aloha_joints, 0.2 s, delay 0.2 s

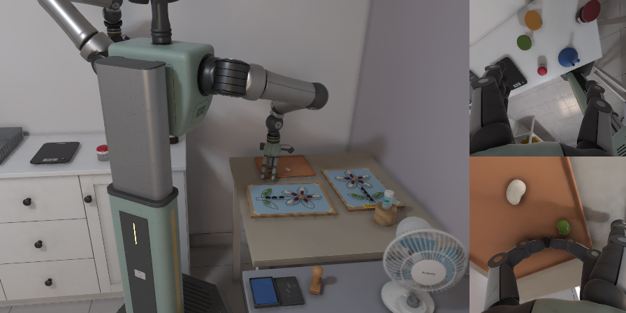R joints 70 41 -100 89 -69 -13 -53, 493 -244 6, -3 -1 -100, -98 -18 4, 8, tips 0 -14 129, 23 98 133, 0 11 130, -23 98 133. L joints 13 134 -5 126 -70 41 -144, 341 443 427, 0 0 -100, 0 -100 0, 126, tips 0 76 145, 23 -74 147, 0 -74 147, -23 -74 147. Torso joints 776. Base. Camera -989 -733 839, 82 37 -44, 42 -91 1
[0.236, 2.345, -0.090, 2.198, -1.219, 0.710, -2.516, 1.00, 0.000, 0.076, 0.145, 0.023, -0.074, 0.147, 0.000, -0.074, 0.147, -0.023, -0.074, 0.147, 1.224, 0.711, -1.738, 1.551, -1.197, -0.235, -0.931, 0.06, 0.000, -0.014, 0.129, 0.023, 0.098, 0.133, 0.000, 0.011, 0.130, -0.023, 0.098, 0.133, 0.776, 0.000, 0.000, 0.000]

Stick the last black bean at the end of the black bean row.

[0.236, 2.346, -0.090, 2.198, -1.219, 0.710, -2.515, 1.00, 0.000, 0.076, 0.145, 0.023, -0.074, 0.147, 0.000, -0.074, 0.147, -0.023, -0.074, 0.147, 1.257, 0.744, -1.709, 1.626, -1.257, -0.228, -0.846, 0.00, 0.000, -0.010, 0.127, 0.023, 0.089, 0.139, 0.000, 0.006, 0.128, -0.023, 0.088, 0.140, 0.776, 0.000, 0.000, 0.000]
